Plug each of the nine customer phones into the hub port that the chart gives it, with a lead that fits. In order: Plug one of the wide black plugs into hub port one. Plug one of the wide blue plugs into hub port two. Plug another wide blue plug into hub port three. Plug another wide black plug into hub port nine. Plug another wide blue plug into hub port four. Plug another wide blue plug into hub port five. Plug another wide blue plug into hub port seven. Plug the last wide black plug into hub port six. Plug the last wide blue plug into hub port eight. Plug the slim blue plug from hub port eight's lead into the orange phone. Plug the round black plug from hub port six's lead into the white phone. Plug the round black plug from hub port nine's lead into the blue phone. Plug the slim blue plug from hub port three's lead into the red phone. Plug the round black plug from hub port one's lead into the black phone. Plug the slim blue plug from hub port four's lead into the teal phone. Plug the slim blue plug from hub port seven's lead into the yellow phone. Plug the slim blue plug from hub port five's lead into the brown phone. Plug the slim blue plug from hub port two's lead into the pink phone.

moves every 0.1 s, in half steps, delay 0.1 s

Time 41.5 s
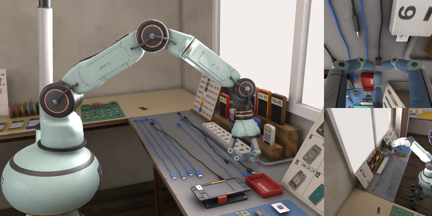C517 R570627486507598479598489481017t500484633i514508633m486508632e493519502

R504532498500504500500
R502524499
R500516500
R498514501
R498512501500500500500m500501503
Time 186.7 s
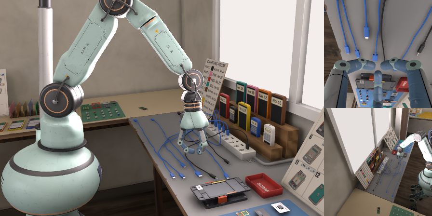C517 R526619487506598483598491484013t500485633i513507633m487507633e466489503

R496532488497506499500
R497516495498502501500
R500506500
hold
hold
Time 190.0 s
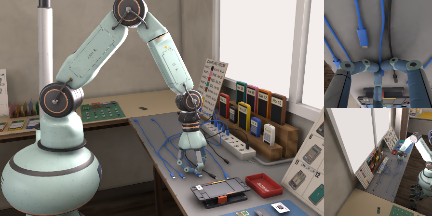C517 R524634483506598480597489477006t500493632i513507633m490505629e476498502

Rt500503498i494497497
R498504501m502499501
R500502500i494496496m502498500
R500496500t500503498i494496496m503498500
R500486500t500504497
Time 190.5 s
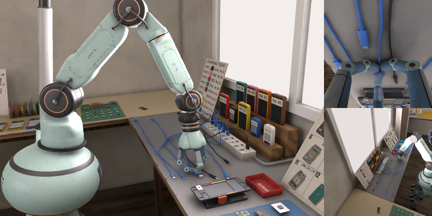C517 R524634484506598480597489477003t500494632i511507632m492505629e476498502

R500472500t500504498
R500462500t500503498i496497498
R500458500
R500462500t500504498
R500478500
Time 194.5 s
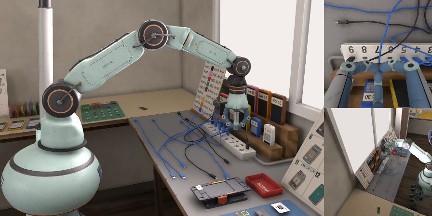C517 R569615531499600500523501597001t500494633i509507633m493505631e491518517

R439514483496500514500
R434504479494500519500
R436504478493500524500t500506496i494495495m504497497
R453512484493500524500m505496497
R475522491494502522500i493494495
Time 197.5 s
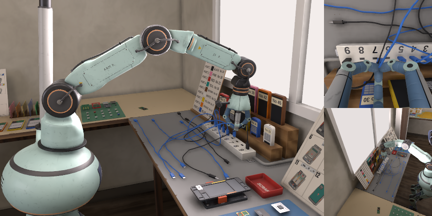C517 R570614532493600506523496597000t500495633i508506632m493505632e493522515

hold
hold
Ri497496497
hold
hold
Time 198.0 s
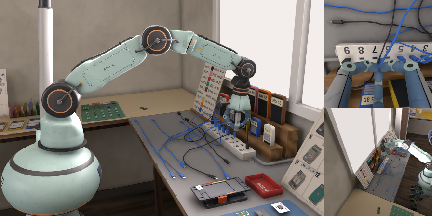C517 R570614532493600506523495597000t500495633i508507633m493505632e493522515

R504500498493496499500
R508500493485494497500
R510500493482492496500
R510500493481492494500
R507500496486494496500
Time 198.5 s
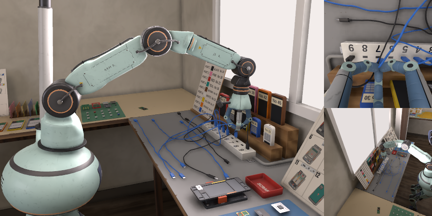C517 R571614531495600497519503598000t500495633i508507633m493505632e494523517

hold
hold
hold
hold
R498506496500492500500
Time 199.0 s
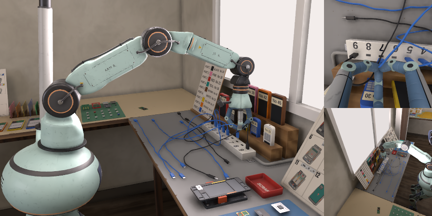C517 R572614530497600491517509598000t500495634i508507633m493505632e494524519

R497510495500484500500
R498508496500488500500
R500506500
R500506500
R500508500
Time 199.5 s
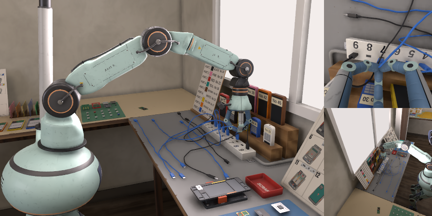C517 R572616530498600491509509599000t500495633i508507633m493505632e493523519

R500508500
R500506500
R501506502t500504497m502497498
R501506506t500505497i496496497m503497497
R502506508m504496497
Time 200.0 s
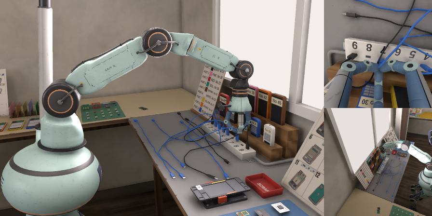C517 R572617530498600491509509599000t500495633i508507632m493505632e494524519

R501506506t500506497i494495496m505496497
R501510502t500506496i494494495m505496496
R500514500i493494495m506496495
Rt500506496
hold
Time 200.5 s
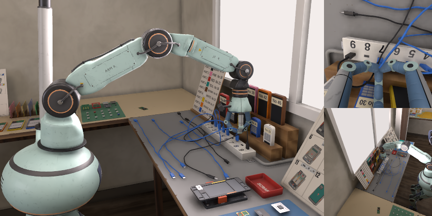C517 R572618531498600491509509599000t500496632i508507632m494505632e494525519

hold
hold
hold
hold
hold
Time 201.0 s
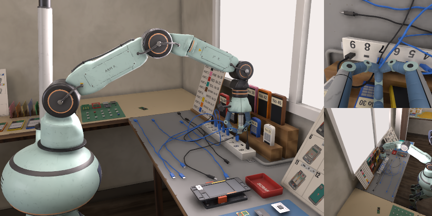C517 R572618531498600491509509599000t500496632i508507632m494505632e494525519

hold
hold
hold
hold
hold
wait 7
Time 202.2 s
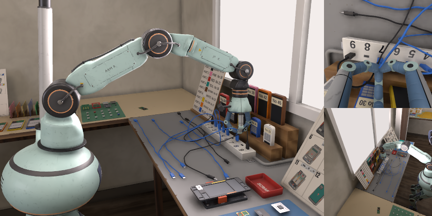C517 R572618531498600491509509599000t500496632i508507632m494505632e494525519

hold
R500514500
R500518500
R500522500
R500526500
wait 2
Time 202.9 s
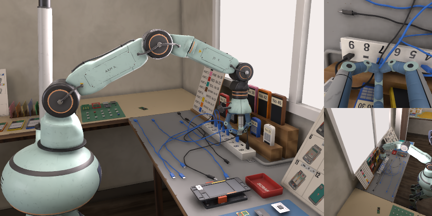C517 R572619531498600491509509599000t500496631i508507631m494505631e494526519

R500518500
hold
R500516500
R500508500
R499500503m505496496
R499498503t500502499i497496498m502497498
Rt500494500i502499500m496500500
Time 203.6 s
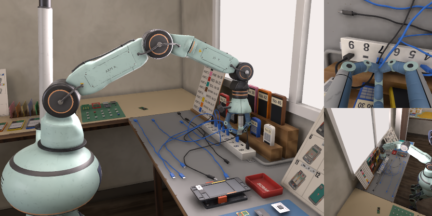C517 R572619531498600491509509599000t500495632i508507632m494505632e494526520

Rt500489501i506501501m492503501
Rt500489501i507502501
Rt500492500i506503501
Rt500498499i503501500
Ri500501499m498501500
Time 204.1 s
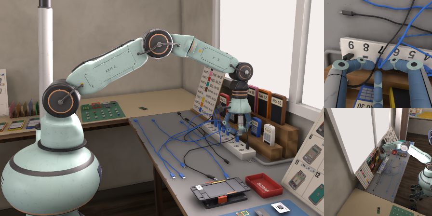C517 R572619531498600491509509599016t500483633i515508633m487508632e494525520

Ri499500500
Rm498501500
Rm497501501
hold
hold
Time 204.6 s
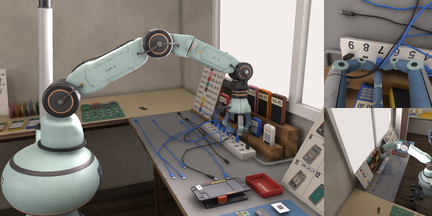C517 R572619531498600491509509599016t500484632i514508633m487508632e494525520

Rm497502501
hold
R503494501
R503480501
R500458500500498500500m497501501
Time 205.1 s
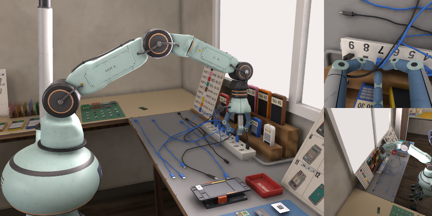C517 R572618531498600491509509599016t500484632i514508633m486508632e494525520

R496430497
R484418495500496500500m497501501
R465422489502490499500m501500500
R445438486504484498500
R426460490504480498500m502499499
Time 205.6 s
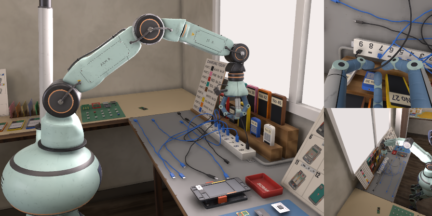C517 R567600529500600492503508600018t500483632i514508633m484509633e487513518

R422480503504476498500
R434492533504474500500
R452500562504474500500
R463504588504474500500
R471504598506476499500
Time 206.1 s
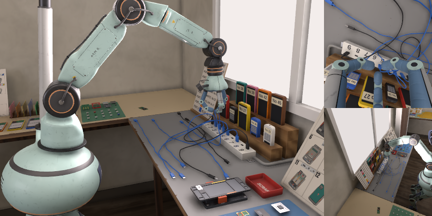C517 R550596538503600496480504598017t500483632i514508633m485509632e472496518

R474504603506476499500
R473504601506476499500
R472504604506474499500
R474504603506474499500
R475504602506476499500
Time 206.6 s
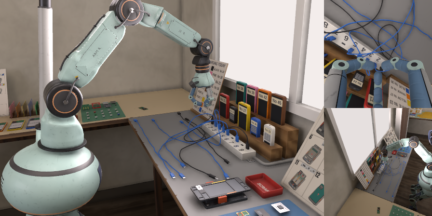C517 R542597566505600502457500591017t500484632i514508633m486508632e469497528

R474504603507476501500
R474504603509474500500
R474504600508474498500
R473506601506476499500
R472506604506476499500
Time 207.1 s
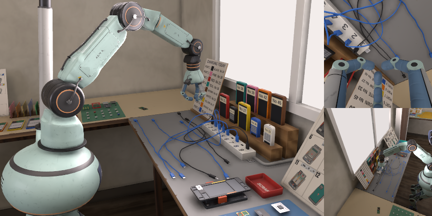C517 R534598595504599509437496577017t500484632i514508633m486508632e468501539

R474504600508476498500
R474504600508474498500
R474506603508474498500
R474512600506476499500
R477524592506476499500
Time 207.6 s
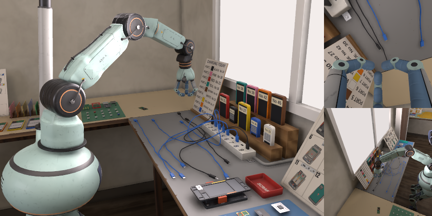C517 R526599624503599515420493560017t500484632i514508633m486508632e468510552

R479542584507474501500
R480562577507474501500
R484572568507476501500
R487576557507480501500
R491572541505486502500
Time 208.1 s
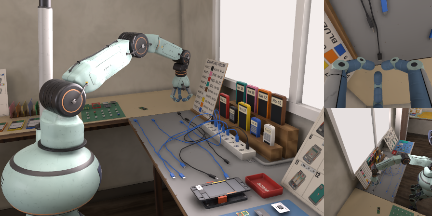C517 R520614645498598520409490539017t500484632i514508633m486508632e469529565

R494554523504492500500
R499534510502496499500
R499514503502498499500
hold
hold
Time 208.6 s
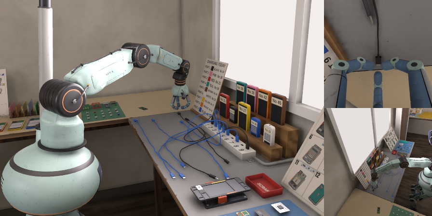C517 R519625650496597522406489533017t500484632i514508633m486508632e470540570

hold
R499516503
R498534505500498500500
R498542505
R499540503
